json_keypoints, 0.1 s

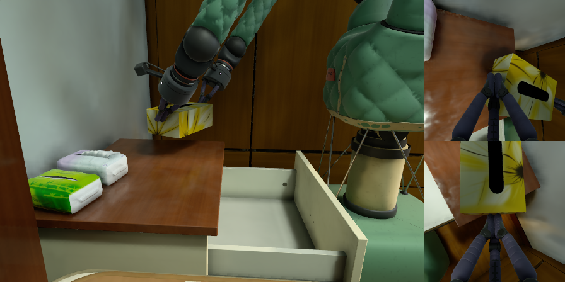R 615 32 563, 45 44 -78, 85 4 52, 2. L 702 223 564, 51 -43 -75, 33 -70 63, 2. Camera 514 943 713, 6 -96 -28, -100 -7 1
{"right": {"points": [560.8, -20.4, 656.0, 605.2, 31.8, 556.9, 624.0, 32.7, 568.3]}, "left": {"points": [641.1, 275.0, 653.9, 705.5, 215.3, 571.4, 698.2, 230.7, 557.5]}}

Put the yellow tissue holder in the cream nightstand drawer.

{"right": {"points": [557.9, -7.9, 658.4, 602.3, 46.5, 560.6, 619.4, 47.9, 571.1]}, "left": {"points": [623.0, 271.1, 647.4, 683.1, 206.3, 565.6, 676.3, 220.0, 552.3]}}
